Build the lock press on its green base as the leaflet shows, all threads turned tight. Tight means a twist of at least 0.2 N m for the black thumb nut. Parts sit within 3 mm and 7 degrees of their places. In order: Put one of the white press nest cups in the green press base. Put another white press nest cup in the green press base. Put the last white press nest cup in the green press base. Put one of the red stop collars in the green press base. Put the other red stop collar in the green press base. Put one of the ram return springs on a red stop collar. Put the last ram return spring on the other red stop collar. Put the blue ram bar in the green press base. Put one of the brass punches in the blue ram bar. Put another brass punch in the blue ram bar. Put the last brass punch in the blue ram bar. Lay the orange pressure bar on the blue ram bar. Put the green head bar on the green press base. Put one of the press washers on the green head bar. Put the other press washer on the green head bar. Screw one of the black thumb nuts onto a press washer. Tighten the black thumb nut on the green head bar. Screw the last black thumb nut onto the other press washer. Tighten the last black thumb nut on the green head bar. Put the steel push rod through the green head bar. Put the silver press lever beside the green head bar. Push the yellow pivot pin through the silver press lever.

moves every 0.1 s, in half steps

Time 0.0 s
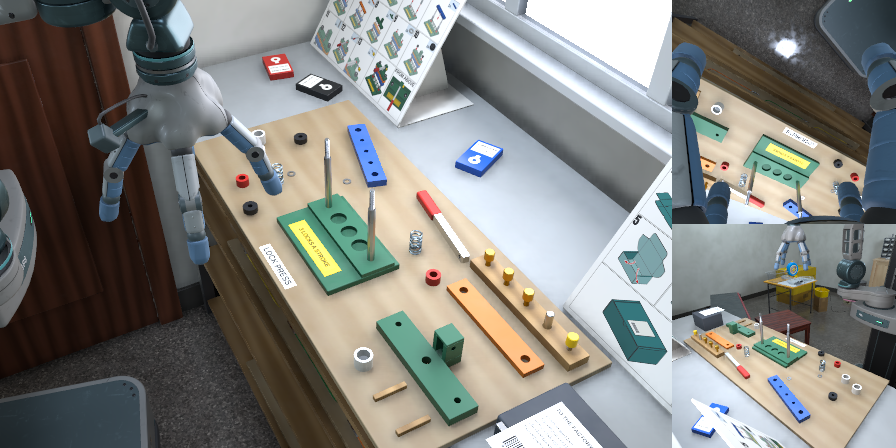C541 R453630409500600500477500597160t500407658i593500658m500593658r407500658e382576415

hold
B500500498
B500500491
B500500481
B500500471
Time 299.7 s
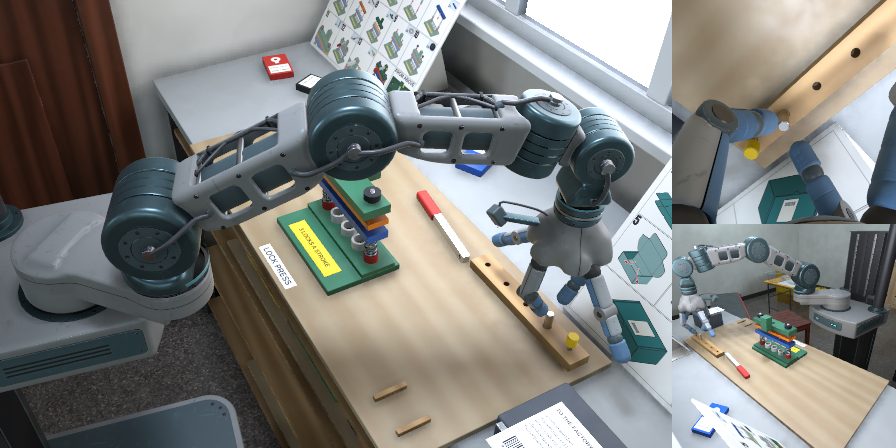C541 R570689422500600500588500547022t500479658i624500638m500521658r376500638e499612417

R500514500
R500526500
R500532500
R500526500
R500516500
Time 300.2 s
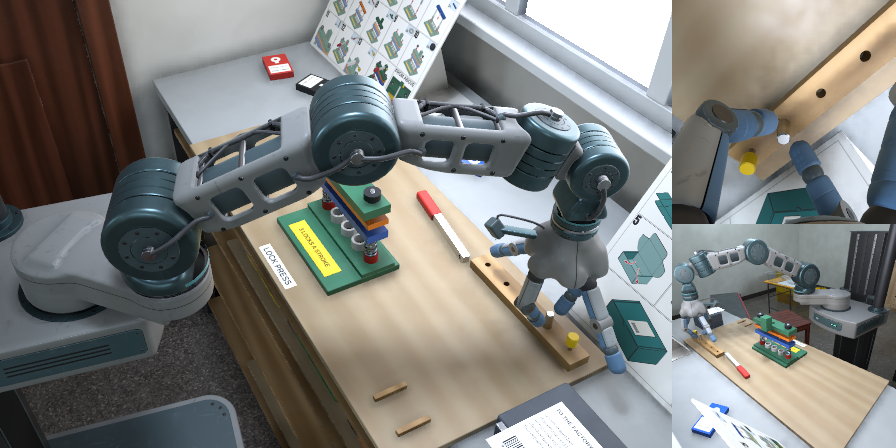C541 R570695422500600500588500547022t500479658i624500638m500521658r376500638e500614417

hold
R500500500
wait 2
Rt500506500m500494500
hold
Rt500506500m500494500
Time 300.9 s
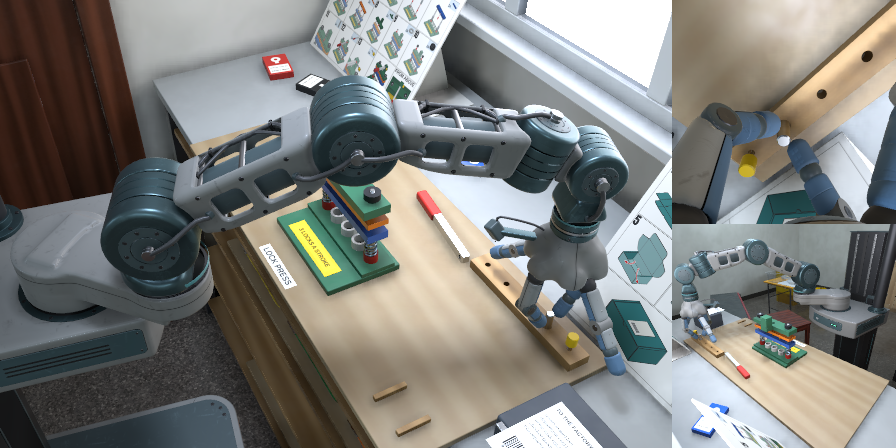C541 R570695422500600500588500547014t500484658i624500638m500517658r376500638e500614417

Rt500506500m500494500
Rt500506500m500494500
Rt500503498m500495497
Rt500506495i497500502m500489493r502500502
Rt500509493i493500506m500484489r506500505
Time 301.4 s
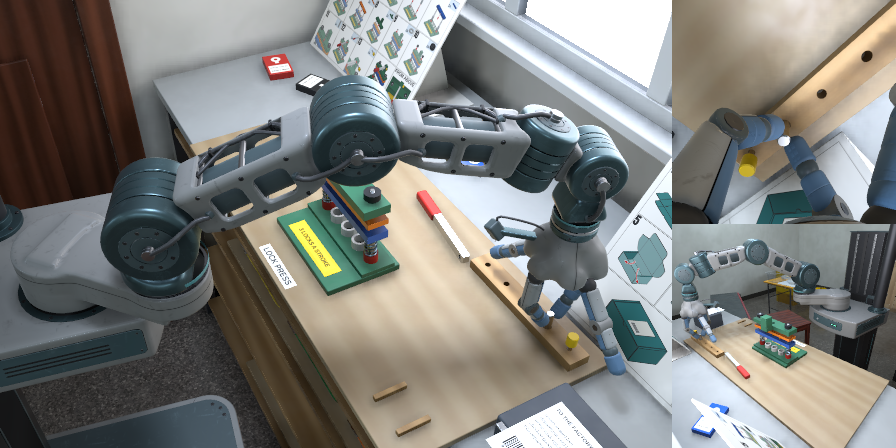C541 R570695422500600500588500547007t500487658i624500639m500514658r377500639e500614417

R500492500t500510494m500484491r507500506
R500476500i493500505m500485492r507500506
R499452501500498500500i493500505r507500505
R493426505i493500505r507500505
R482410514500492500500i493500505r507500505
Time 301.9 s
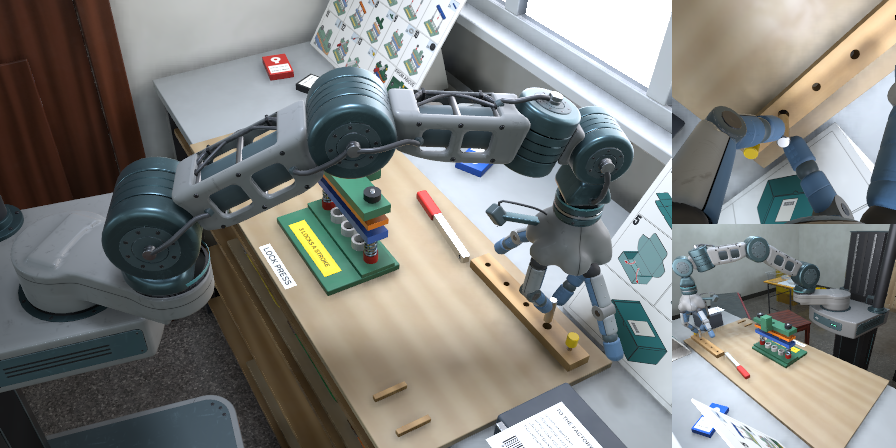C541 R569686422500600500588500548006t500487657i613500647m500513657r387500647e498611418

R466406526500482500500i493500505r507500505
R448418536499472501500i493500504r507500504e452446505
R433438547499466501500i493500504r504500502
R425456553499462501500i493500504r502500501
R420464557501458501500i493500504r504500502
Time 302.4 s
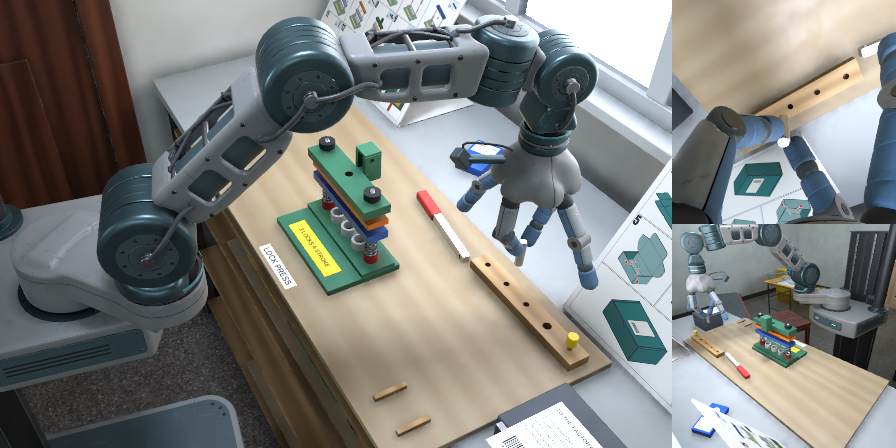C541 R556667432501600499573500568006t500487657i603500653m500513657r395500652e485596419

R419468559501458501500
R419470556500458503500
R419470559499458501500r503500502
R419470559499458501500
R419468559501458501500
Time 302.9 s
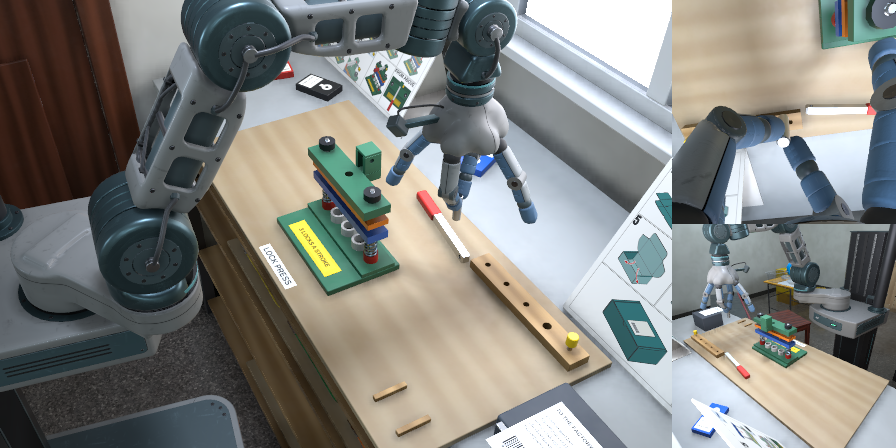C541 R535659447501600499542501591006t500487657i598500656m500513657r400500655e468585421

R420468557501458501500r500500499
R420468557500458503500
R419468559500458503500
R421470560500458503500t500509496r503500501
R420470557499458501500
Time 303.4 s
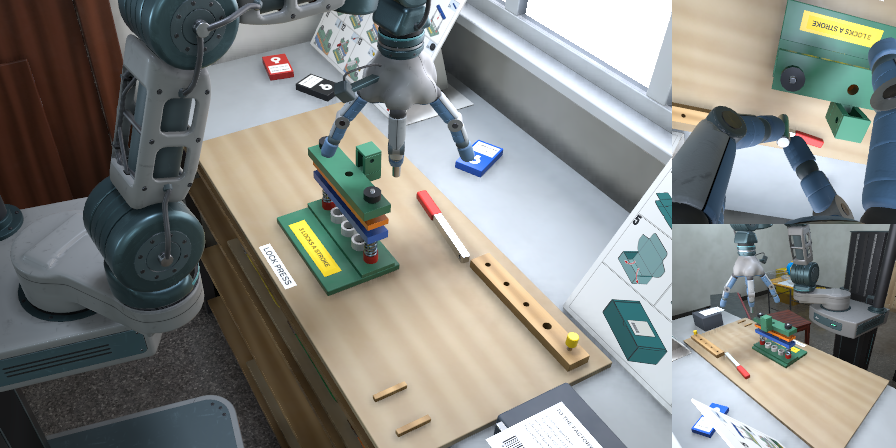C541 R514651462501600499506500600006t500487657i598500656m500513657r400500655e455580421

R423480554500462500500
R429498551501464501500
R448522536500472503500
R474546520
R492552506500496500500
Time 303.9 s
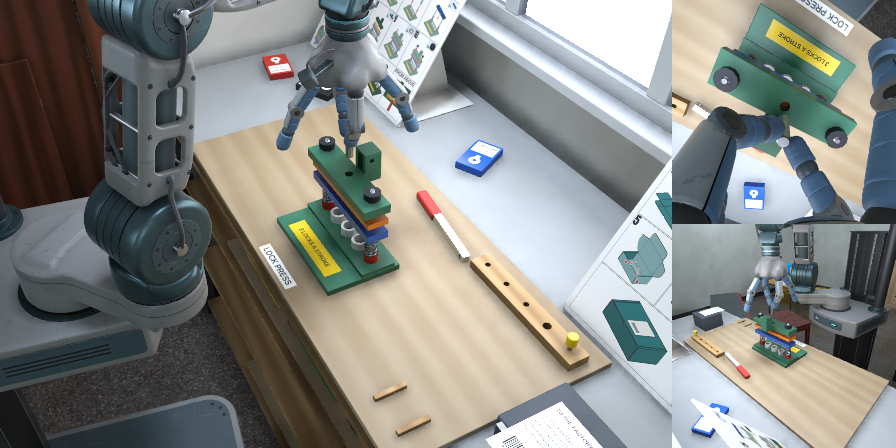C541 R499653473501600499479501598006t500487657i598500656m500513657r403500656e449578422

R499542499
R500524500
hold
hold
hold
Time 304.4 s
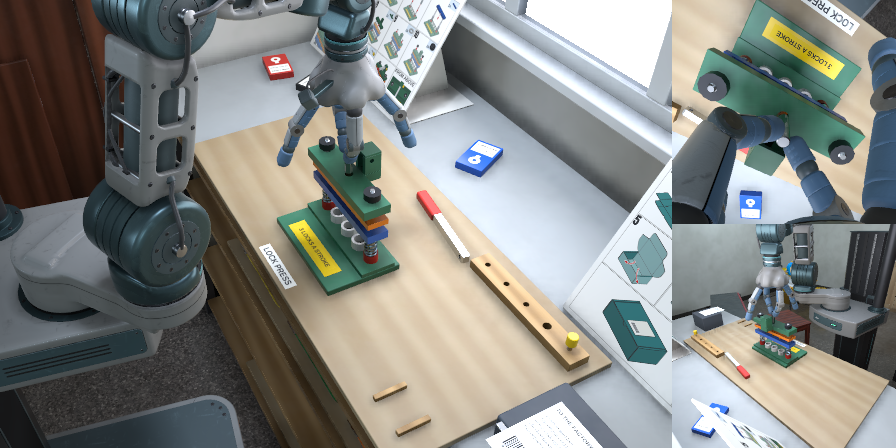C541 R498659473501600499479501598006t500487657i598500656m500513657r403500656e450578422

hold
R500504497
R500508497
R500510497
R500510500
R500510500
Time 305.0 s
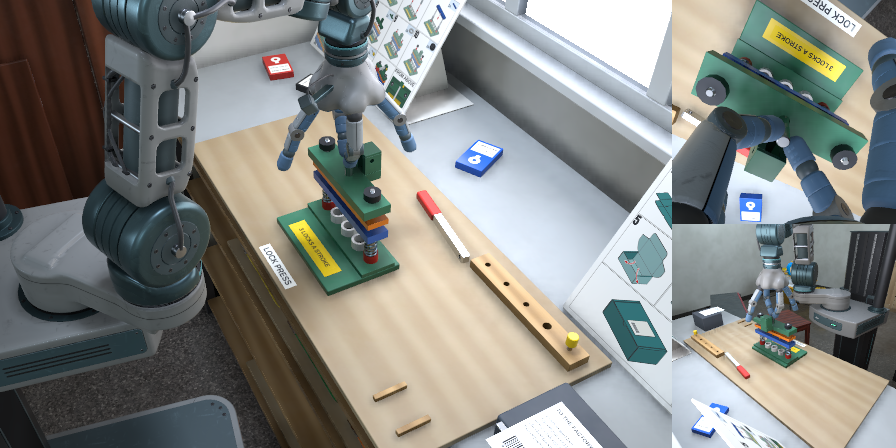C541 R498661473501600499479501598006t500487657i598500656m500513657r403500656e450578422

R500510500
R500510500
R500510500
R500510500
R500510500
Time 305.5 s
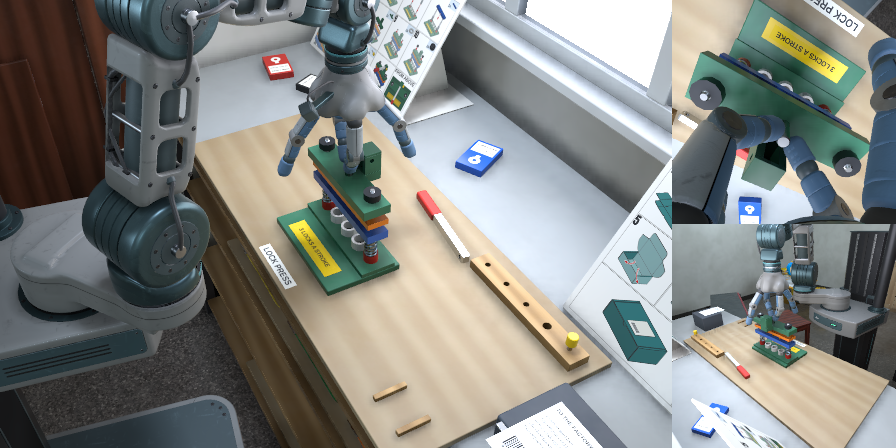C541 R498664473501600499479501598006t500487657i598500656m500513657r403500656e450579423

R500510500
R500510500
R500508500
R500508500
hold
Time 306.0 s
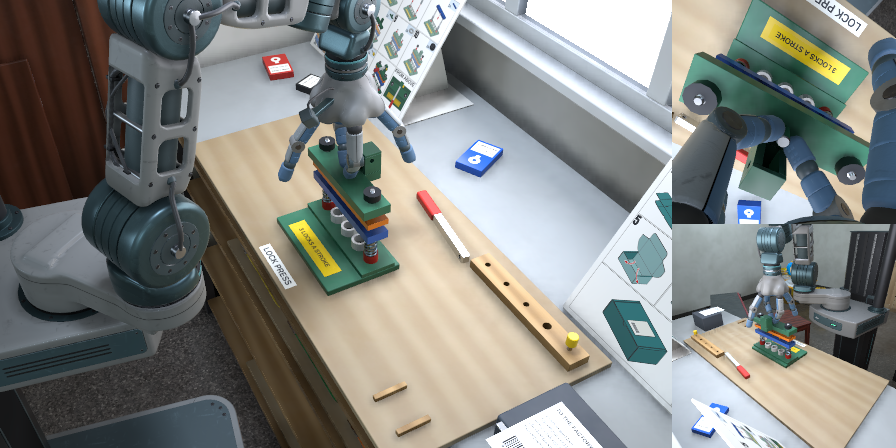C541 R498666473501600499479501598006t500487657i598500656m500513657r403500656e451579423

hold
hold
Rt500505498m500492496
Rt500501500m500501500
Rt500498500m500502500
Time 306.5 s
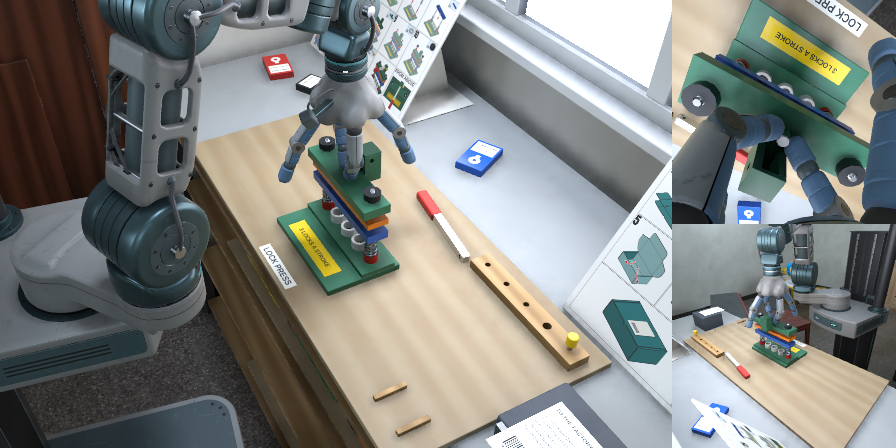C541 R498667473501600499479501598009t500487658i598500656m500515658r403500656e451579423

Rt500496500m500504500
Rt500493499i507500496m500505499r492500496
Rt500495500i515500491m500504500r486500492
Ri520500487r481500488
Ri516500489r483500489
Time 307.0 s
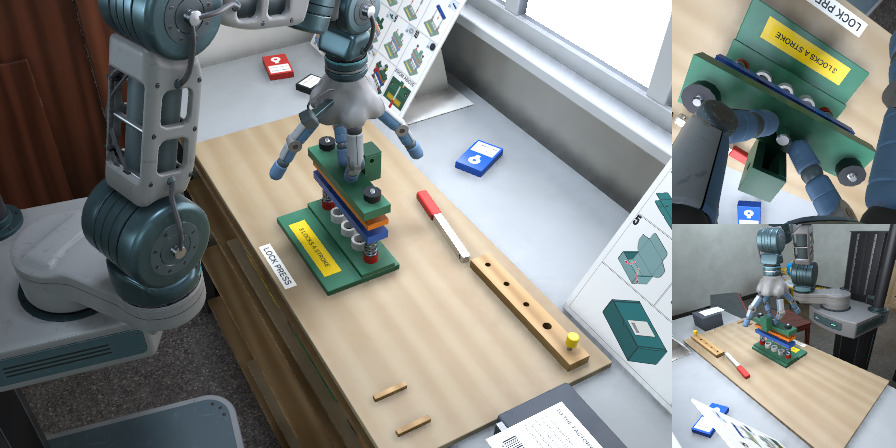C541 R498667473501600499479501598020t500480657i614500646m500519657r388500647e451579423

Ri512500491r487500491
Ri507500494
R500492500i505500496r496500496
R500482500
R500470500r498500498
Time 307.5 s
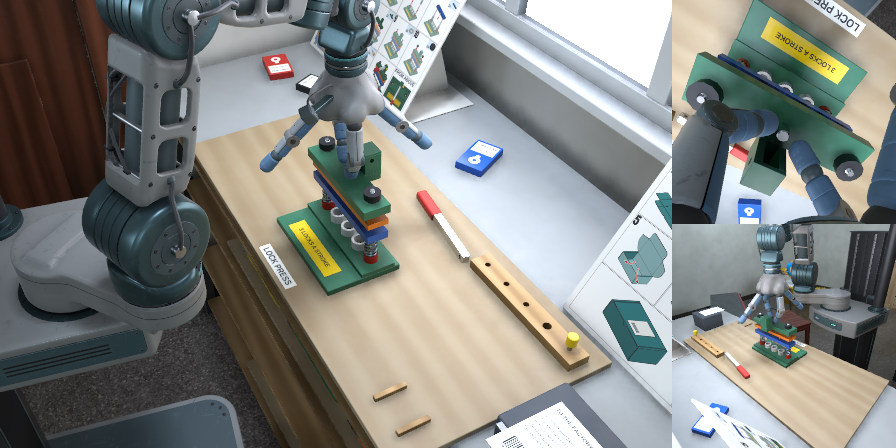C541 R498664473501600499479501598020t500480658i624500638m500520657r377500639e451579423

R500460500
R500460500
R500470500
R500482500
hold
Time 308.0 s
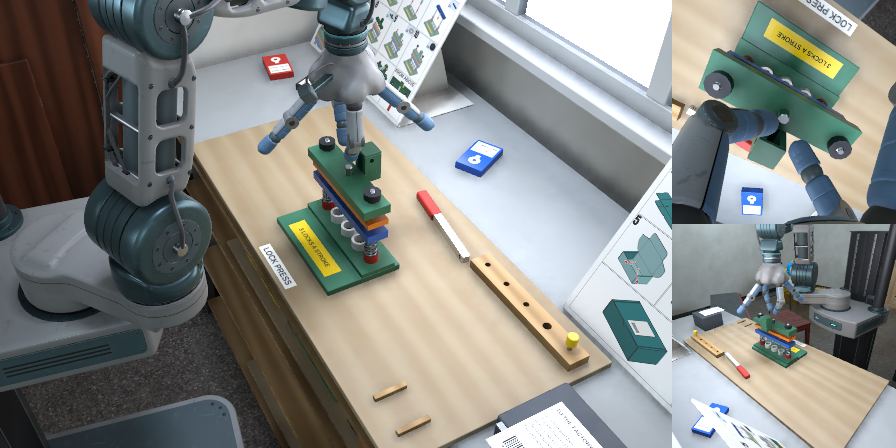C541 R498657473501600500479501598020t500480658i624500638m500520657r376500638e449578422

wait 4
R500502500
hold
hold
hold
Rt500496501i499500501m500504501r501500501
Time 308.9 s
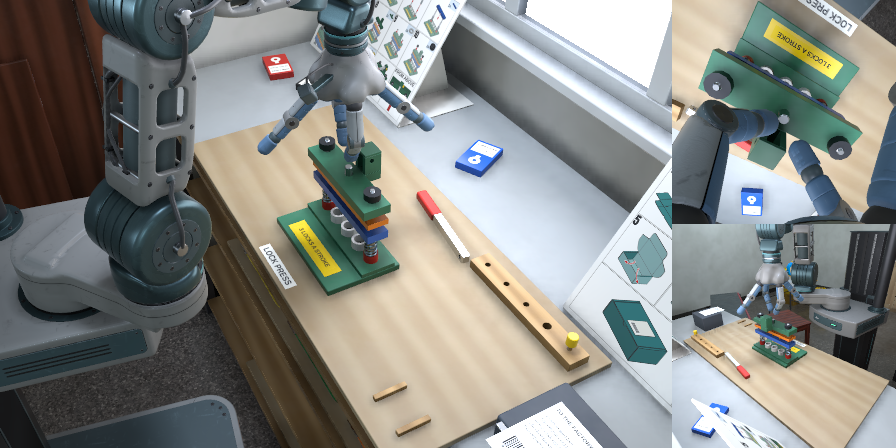C541 R498657473501600499479501598020t500480658i624500638m500520657r376500638e449578422

Rt500479506i492500507m500522506r508500507
Rt500454507i481500514m500548507r519500514
Rt500448502i474500516m500561500r526500516
Rt500453495i477500513m500553494r523500513
Rt500469493
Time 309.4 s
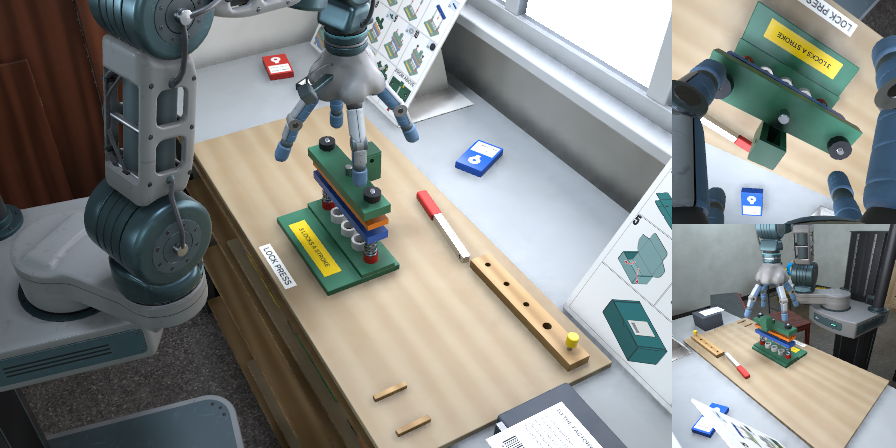C541 R498657473501600499479501598147t500417661i598500656m500584661r402500656e449578422

hold
Rm500506498
Rt500498499
R501494501t500511499i487500500m500489499r513500500
R501486501m500488500
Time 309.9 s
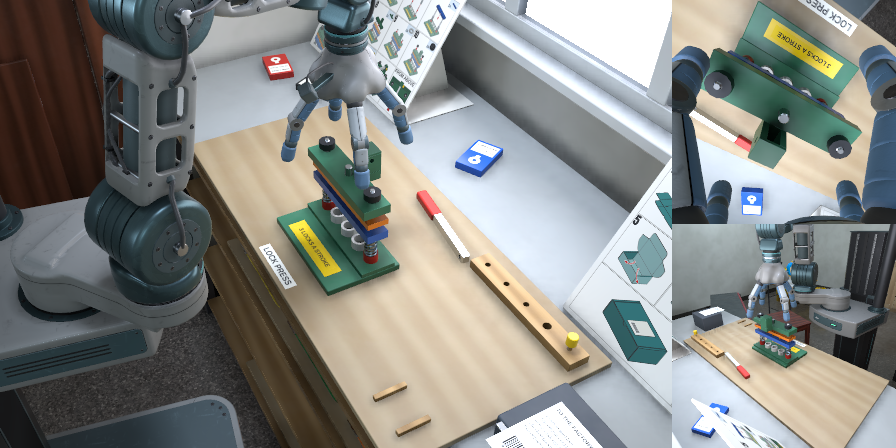C541 R499656473501600499479501598154t500414658i587500658m500587658r413500658e449578422

R507482501500504500500t500510499i489500499m500489499r511500499
R516486501500508500500t500511499i490500499m500489499r510500499
R523492502500510500500t500512500i489500500m500488500r511500500
R524498503500512500500t500513500i488500500m500488500r512500500e519510509
R524500503500512500500t500513500i488500500m500487500r512500500
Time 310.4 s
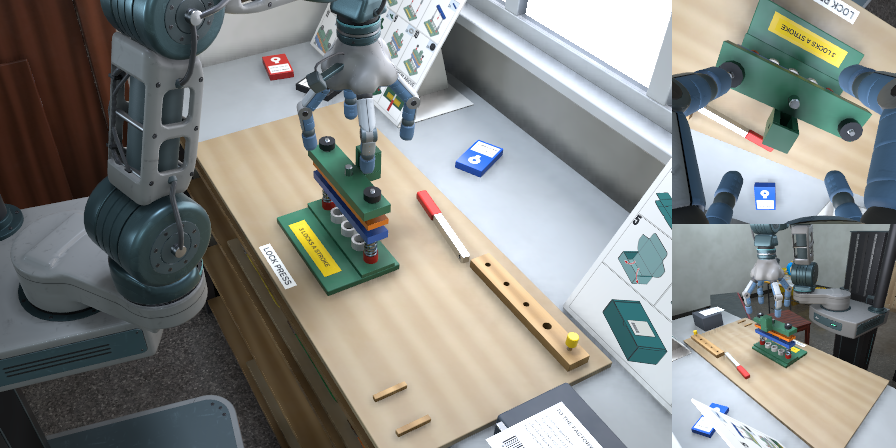C541 R503654473501600499487501599118t500432657i570500658m500570657r430500658e451579423

R523502502500512500500t500513500i488500500m500488500r512500500
R524502503500512500500t500513500i488500500m500488500r512500500
R526502505500510500500t500512500i488500500m500488500r512500500
R524502503500512500500t500512500i488500500m500488500r512500500
R524502503501512499500t500512500i488500500m500488500r512500500
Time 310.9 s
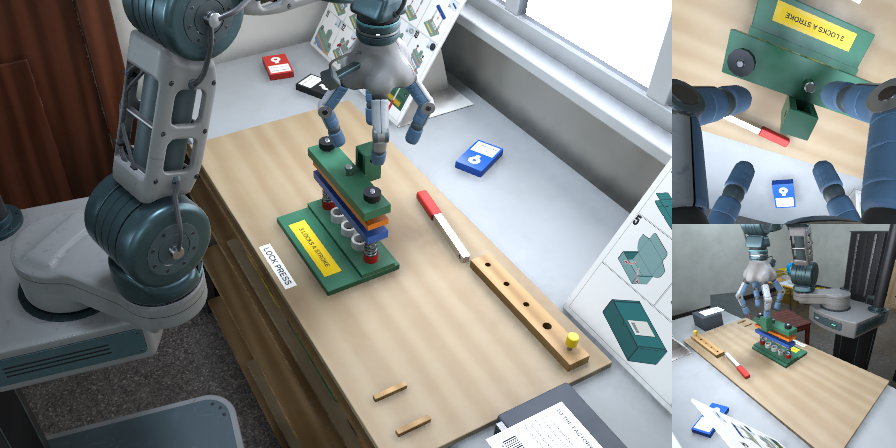C541 R509654474500600499497501600080t500452657i553500658m500552657r447500658e456581426

R524502503501512499500t500512500i488500500m500488500r512500500
R524500503500510500500t500512500i488500500m500488500r512500500
R524500503500510500500t500512500i488500500m500488500r513500500
R524502503500512500500t500510500i488500500m500488500r513500500
R523502502500512500500t500505500i488500500m500489500r512500500
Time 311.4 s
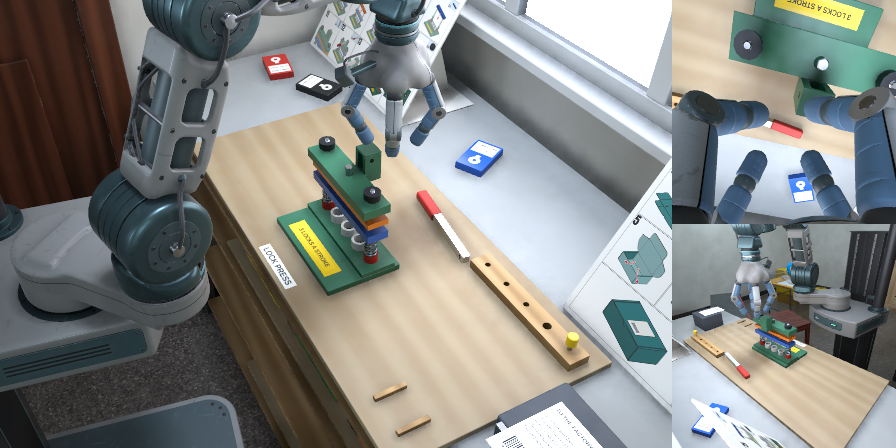C541 R516654475500600499507501600045t500470657i535500658m500534658r466500658e460582429

R523502502500512500500t500503500i494500500m500495500r506500500
R524502503500512500500t500501500m500499500r501500500
R524500503501512499500t500504499i495500498m500495498r505500498
R524502503501510499500t500499500i499500500m500499500r501500500
R524500503500510500500t500502499i495500498m500495498r506500498
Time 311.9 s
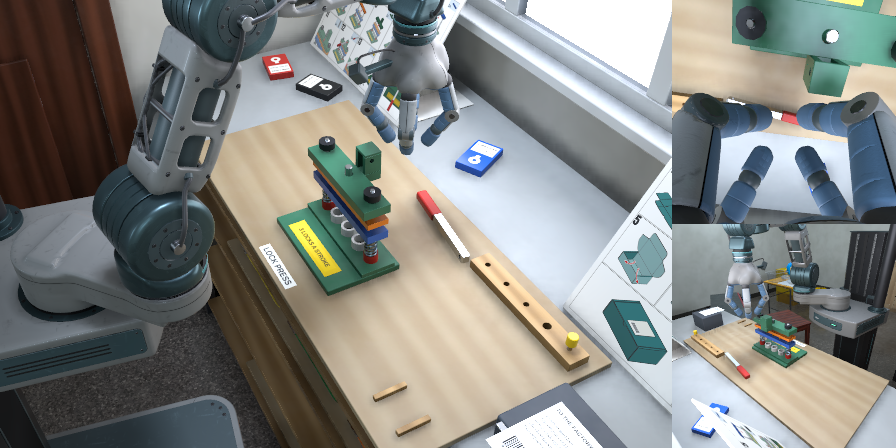C541 R522655476500600500517500598037t500472657i528500657m500528657r472500657e464584432

R524502503500512500500t500499501i500500501m500500501r500500501
R524502503500512500500
R523504502500512500500i501500501r498500501
R524504503500512500500
R524506503499512499500
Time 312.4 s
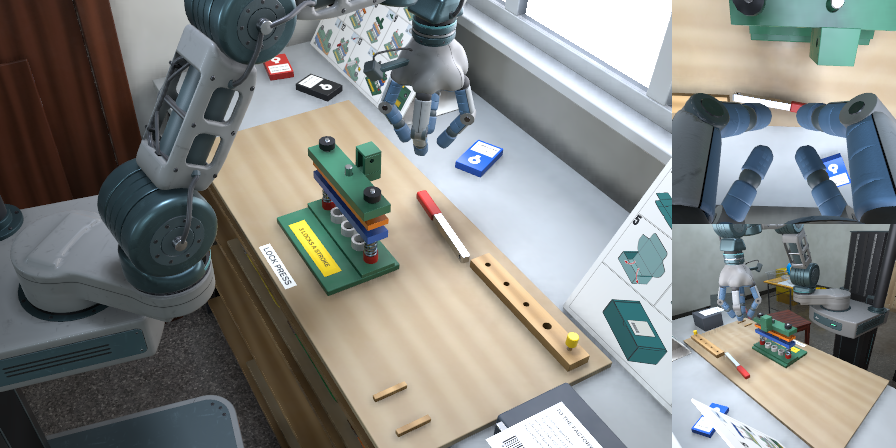C541 R528656476500600500528500596037t500472658i528500658m500528658r472500658e469586435

R523508502499510499500
R521510503501510499500
R523512502501510499500
R523514502500510500500
R519516503500510500500
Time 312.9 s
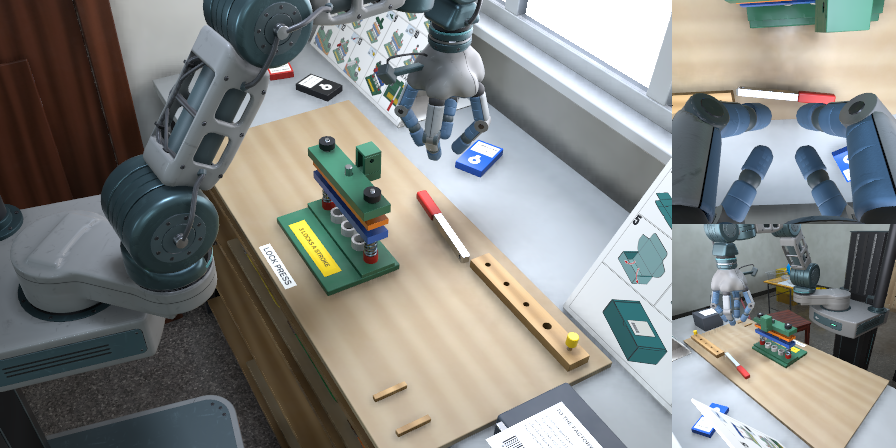C541 R534659477500600499537501593037t500472658i528500658m500528658r472500658e473589438

R520526502500510500500
R523540502500510500500
R521562503500510500500
R516582504501508499500
R508592500
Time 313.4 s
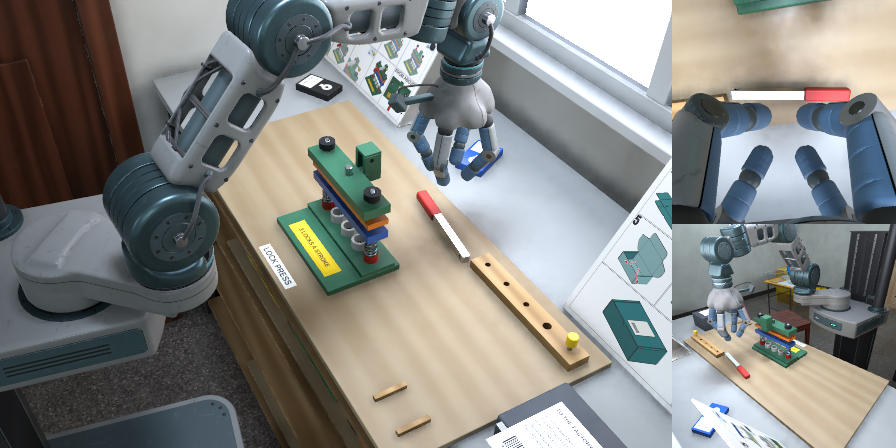C541 R539674478500600500544500590037t500472658i528500658m500528658r472500658e479593440

R501594499
R500588500e516528504
R500576500e516530504
R500558497
R499540499
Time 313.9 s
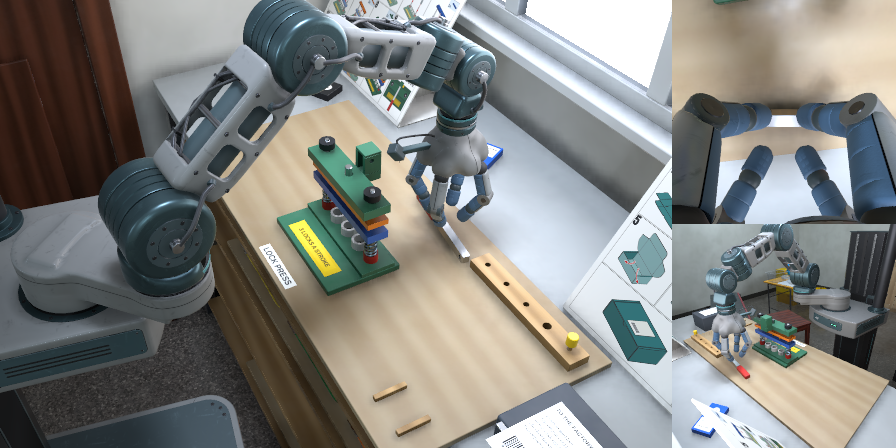C541 R539693477500600500544500590037t500472658i528500658m500528658r472500658e483600442

R500522500
R500508500
hold
hold
hold
R501514499
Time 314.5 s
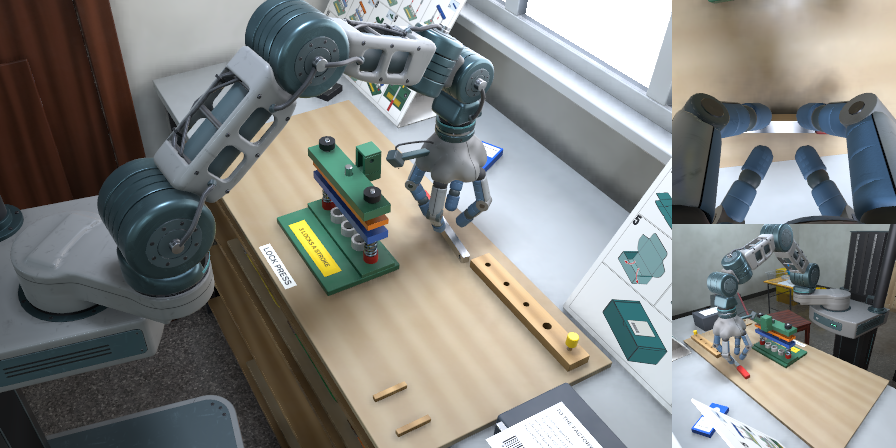C541 R539695477500600500544500590037t500472658i528500658m500528658r472500658e483601442

R503528500
R503534500
R500528500
R499516499
R500506500
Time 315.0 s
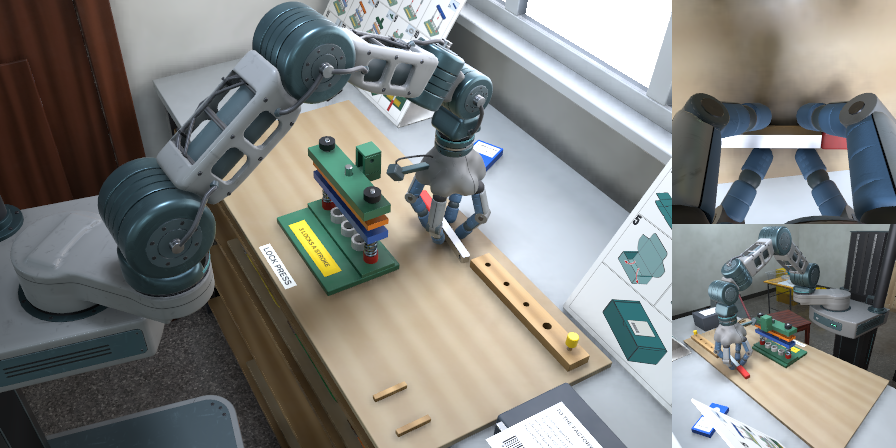C541 R539702477500600500544500590037t500472658i528500658m500528658r472500658e485604443

hold
hold
Rt500506500i495500500m500495500r506500500
hold
R500500500500500500500t500507500i495500500m500494500r506500500
Rt500507500i495500500m500494500r506500500
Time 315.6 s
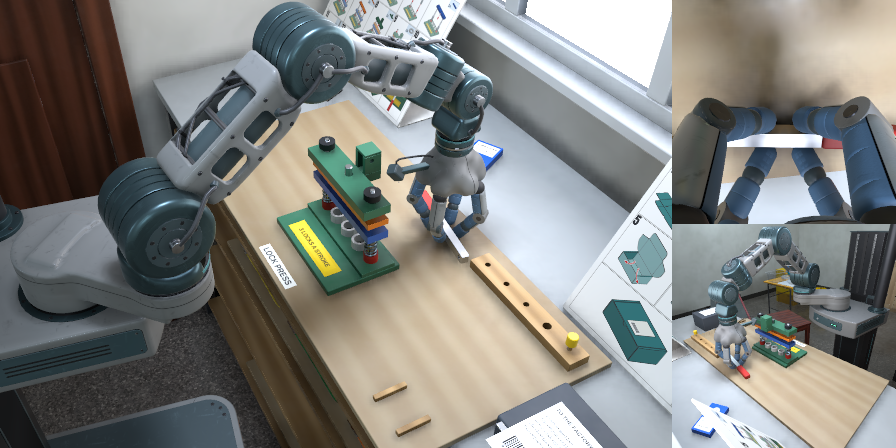C541 R539702477500600500544500590026t500478658i523500658m500523658r477500658e485604443

Rt500506500i495500500m500494500r506500500
Rt500501499i495500500m500499500r501500500
Rt500507496i494500497m500493496r508500496
Rt500514493i483500491m500481490r519500490
R500502500t500520489i473500483m500472483r529500482
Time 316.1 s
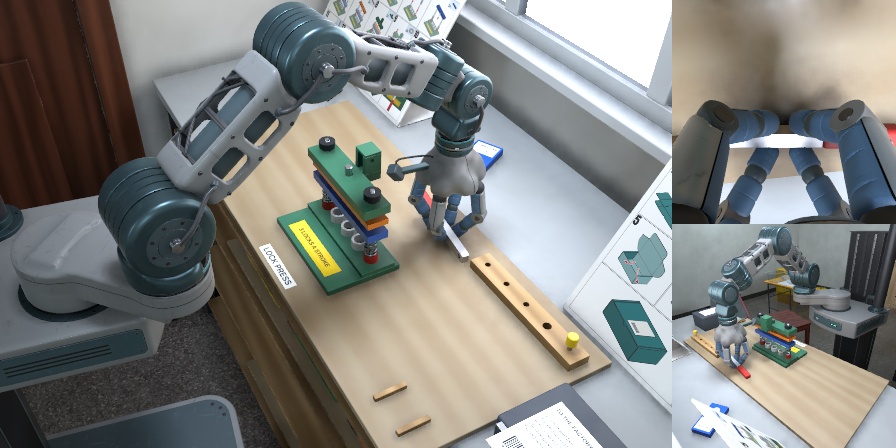C541 R539702477500600500544500590019t500481657i519500657m500520657r480500658e485604443

Rt500521489i472500483m500471482r530500481
R500492500
R500476500t500519490m500472483r529500483
R500450500
R501422501
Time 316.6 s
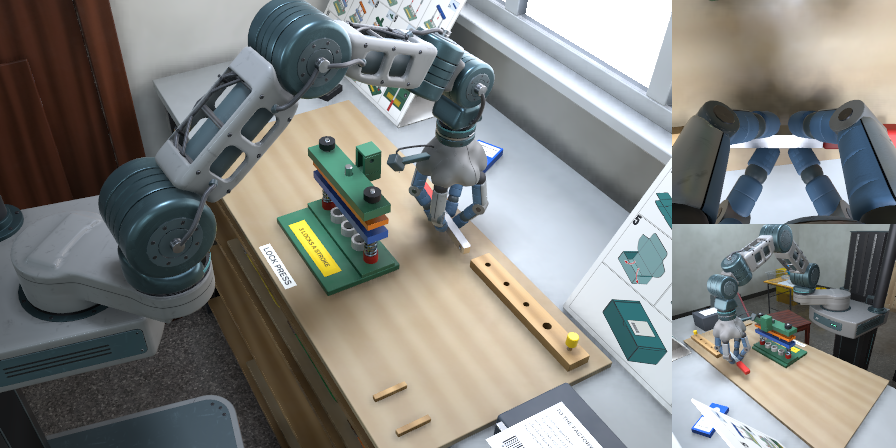C541 R539695477500600500544500590018t500482657i519500657m500519657r481500657e484602442

R501400501
R500388500
R497384500
R496382499499496501500
R484390496500484500500
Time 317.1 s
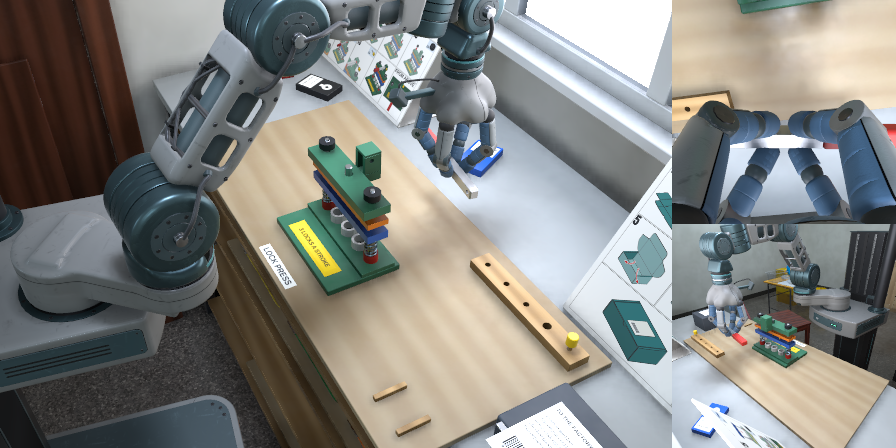C541 R539666477500600500542500591018t500482657i519500657m500519657r481500657e478593440

R466404493500470500500
R446430488500454500500e459474471
R433460487500440503500
R426484484500434503500
R426494484500432503500
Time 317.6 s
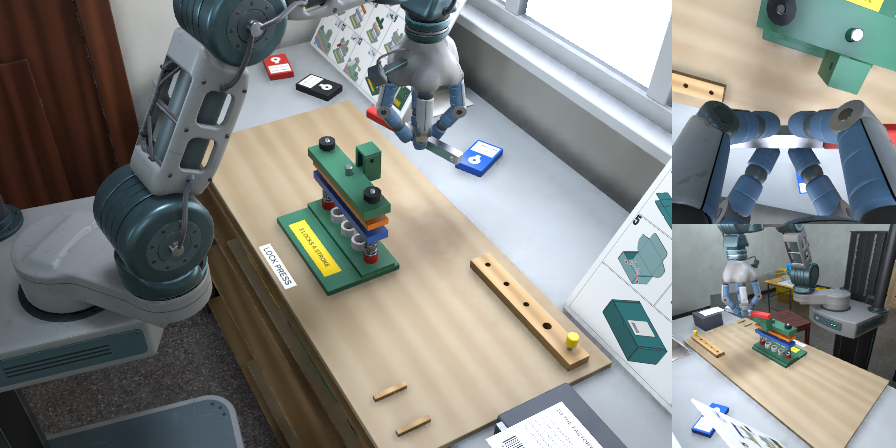C541 R523653474500600500496500600018t500482657i519500657m500519657r481500657e467585432

R423498484500430503500
R423498484500430503500
R423498484500432503500
R424498485500432503500
R426498484500432503500
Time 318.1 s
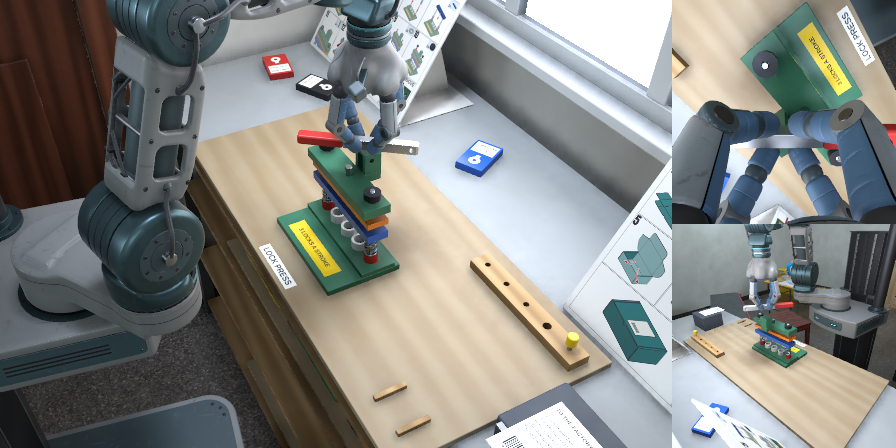C541 R503653470499600500438499579018t500482657i519500657m500519657r481500657e453580422

R424498482500432503500
R426498484500432503500
R427500485500434503500
R441512487500448503500
R464534492499468501500
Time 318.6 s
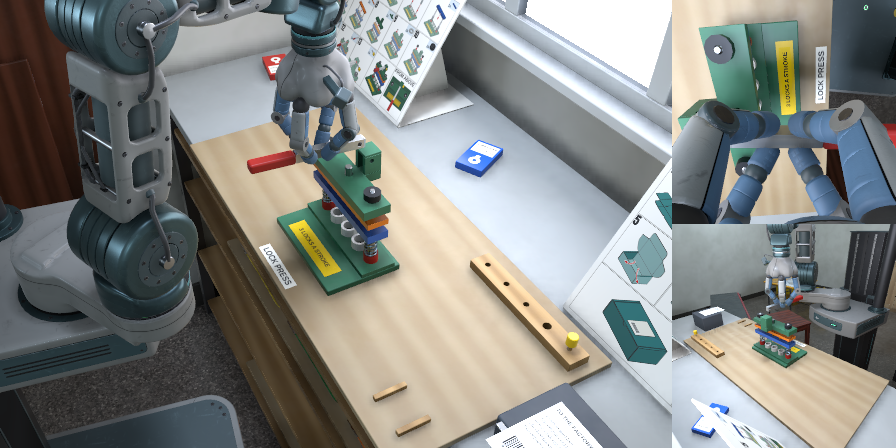C541 R486654466498600499407498536018t500482657i518500657m500519657r481500657e442577413

R484544496499484501500m499472483r529500481
R494540500
R497522500m499472483
R499508499m499472483r529500482
R500502500m499472483
